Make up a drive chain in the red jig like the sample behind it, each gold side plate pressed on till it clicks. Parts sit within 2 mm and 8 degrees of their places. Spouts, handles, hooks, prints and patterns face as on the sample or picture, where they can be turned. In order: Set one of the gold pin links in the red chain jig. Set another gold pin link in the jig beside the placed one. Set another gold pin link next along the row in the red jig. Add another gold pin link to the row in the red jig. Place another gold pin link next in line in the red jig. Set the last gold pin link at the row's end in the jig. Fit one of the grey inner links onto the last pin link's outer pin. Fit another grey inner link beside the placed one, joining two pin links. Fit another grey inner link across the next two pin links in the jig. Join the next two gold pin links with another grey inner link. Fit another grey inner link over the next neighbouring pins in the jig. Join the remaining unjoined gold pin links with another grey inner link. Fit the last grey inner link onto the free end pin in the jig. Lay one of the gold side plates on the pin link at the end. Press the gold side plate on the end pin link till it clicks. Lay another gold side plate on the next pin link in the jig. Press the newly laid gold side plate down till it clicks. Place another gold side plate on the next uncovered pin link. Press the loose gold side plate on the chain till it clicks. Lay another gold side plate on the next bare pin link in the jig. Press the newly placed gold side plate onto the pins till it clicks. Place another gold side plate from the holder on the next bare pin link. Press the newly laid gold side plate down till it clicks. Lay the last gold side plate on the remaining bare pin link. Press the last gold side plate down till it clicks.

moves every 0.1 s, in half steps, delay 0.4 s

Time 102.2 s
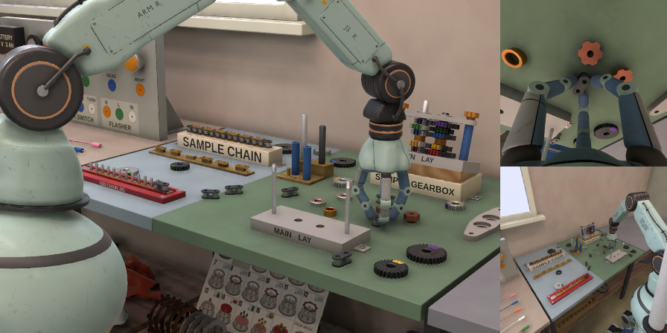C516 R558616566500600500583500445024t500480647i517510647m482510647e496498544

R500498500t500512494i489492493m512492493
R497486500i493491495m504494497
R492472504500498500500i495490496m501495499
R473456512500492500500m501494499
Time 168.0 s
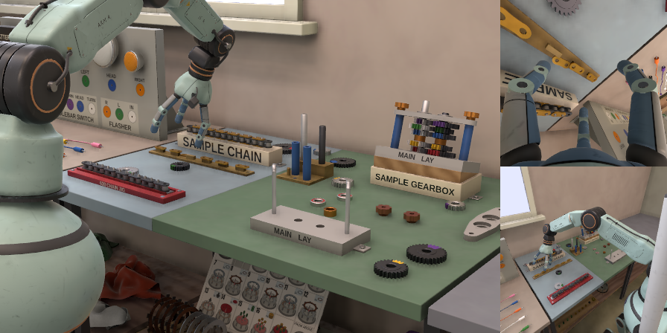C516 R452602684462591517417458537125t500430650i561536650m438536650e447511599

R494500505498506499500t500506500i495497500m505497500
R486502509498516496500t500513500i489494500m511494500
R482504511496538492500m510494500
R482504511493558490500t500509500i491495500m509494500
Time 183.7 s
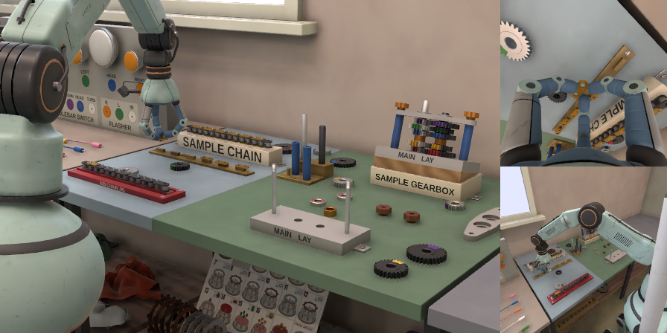C516 R441606673500600501558499581016t500482633i513508632m488507631e430499599

R440502413497504500500
R453508430i494491494m502497499
R470512457
R484512478
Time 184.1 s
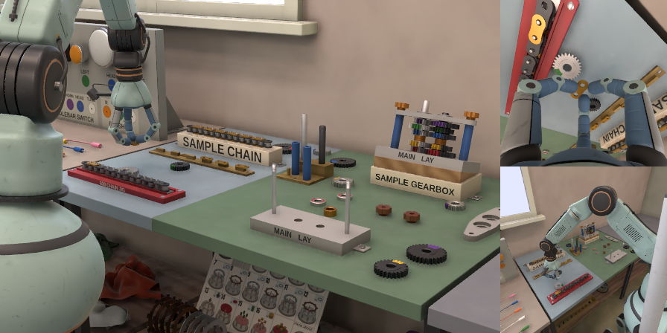C516 R427604652500600501561499580016t500482633i513508632m488507631e425483588

R496510492
hold
hold
Rm501497499
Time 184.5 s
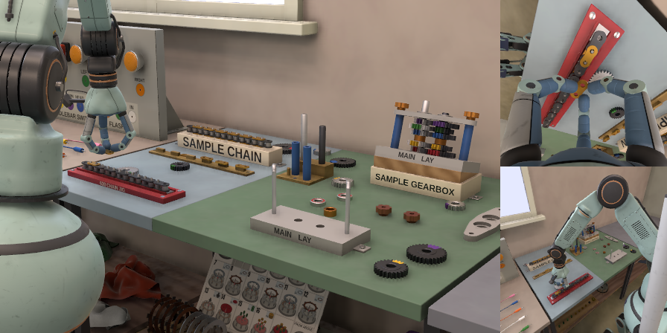C516 R417605637501600500562499579016t500482633i513508632m489507631e421476582

hold
hold
hold
R499508502
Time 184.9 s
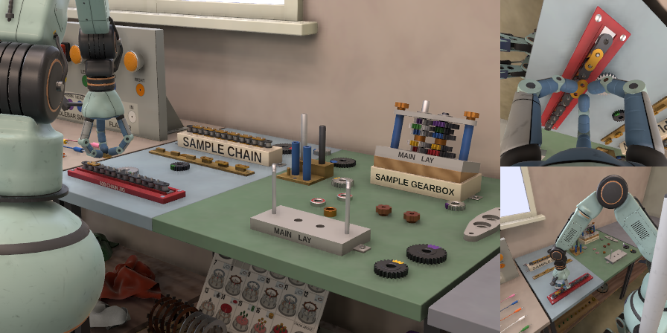C516 R417607636500600500562500579015t500482633i513508632m489507631e420476582

R498518503t500508495m500497500
R498524503
R499526502500498500500
R500520500
R500514500
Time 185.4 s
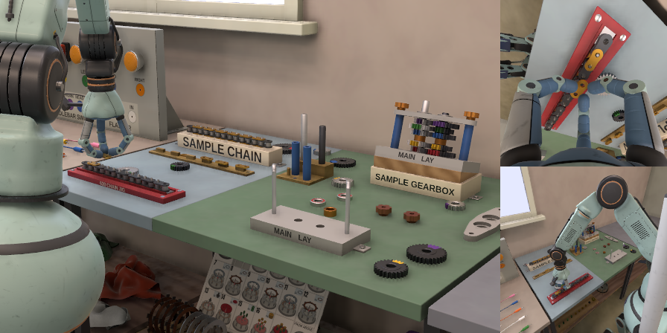C516 R417607637500600500562500579015t500481633i513508632m488507631e420477583

R500506500
hold
hold
hold
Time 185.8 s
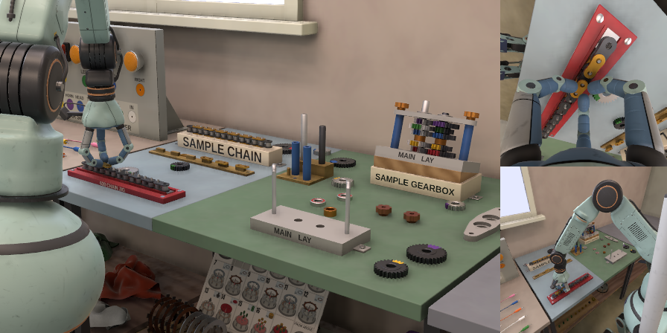C516 R416612637500600500561500579015t500481633i513508632m488507632e420480586

hold
R500500500
hold
hold
hold
